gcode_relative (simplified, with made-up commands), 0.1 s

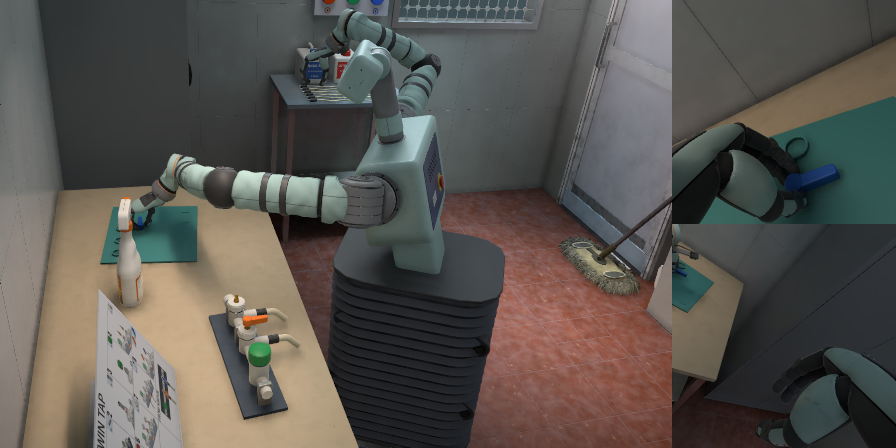R 399 -362 332, -1 0 -100, 100 -1 -1, 29, tips 13 18 105, 20 60 105, 5 60 105. L 730 104 22, 20 -17 -97, -65 -76 0, 14, tips 12 -24 105, 20 -51 105, 6 -50 106. Base. Camera -94 1502 973, 18 -85 -50, -97 -25 8

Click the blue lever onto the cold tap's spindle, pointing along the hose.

T1 G91 G1 X0.0 Y0.0 Z0.0 A0.0 B0.0 C0.0 S29.4
T2 G91 G1 X0.0 Y0.0 Z0.0 A0.0 B0.0 C0.0 S0.0
T2 M100 (thumb) 0.1 -5.4 -2.0
T2 M100 (index) -0.5 2.0 -0.5
T2 M100 (middle) 0.1 2.0 -0.7
